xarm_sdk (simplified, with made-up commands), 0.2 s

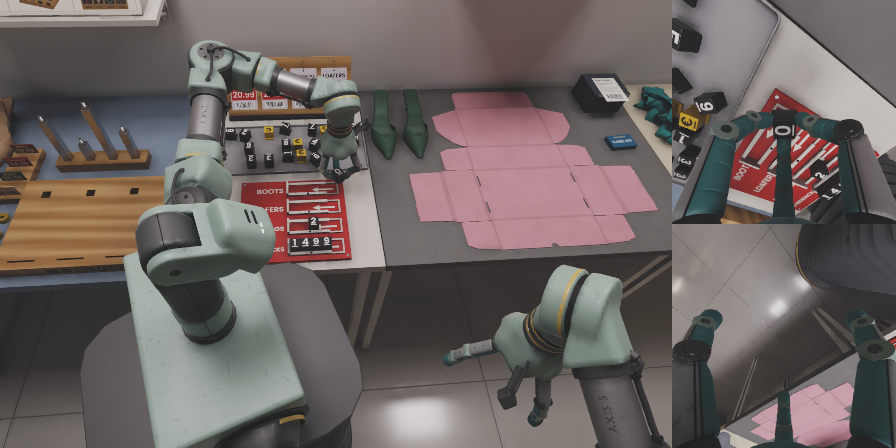R 413 -184 255, 0 0 -100, 0 100 0, 142, tips 0 -82 147, 71 41 147, -71 41 147. L 401 423 75, 2 0 -100, 70 -71 1, 25, tips 0 22 146, 18 -11 147, -16 -9 146. Base. Camera 76 -241 915, 25 50 -83, 92 -39 4
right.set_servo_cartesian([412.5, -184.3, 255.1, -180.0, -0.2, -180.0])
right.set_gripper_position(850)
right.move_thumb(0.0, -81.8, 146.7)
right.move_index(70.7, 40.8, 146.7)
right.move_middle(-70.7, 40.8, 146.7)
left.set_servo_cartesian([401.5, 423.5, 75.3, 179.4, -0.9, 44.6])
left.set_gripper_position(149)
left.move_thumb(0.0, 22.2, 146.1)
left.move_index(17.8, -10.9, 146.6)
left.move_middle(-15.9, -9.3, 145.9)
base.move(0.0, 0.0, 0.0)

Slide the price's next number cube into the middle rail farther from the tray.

right.set_servo_cartesian([412.5, -184.3, 254.8, -180.0, -0.1, -180.0])
left.set_servo_cartesian([366.0, 350.6, 73.6, 179.4, -0.8, 24.6])
left.set_gripper_position(62)
left.move_thumb(0.0, 15.2, 144.2)
left.move_index(9.7, -5.0, 142.9)
left.move_middle(-10.6, -6.8, 143.6)
base.move(-0.1, 0.2, 0.0)
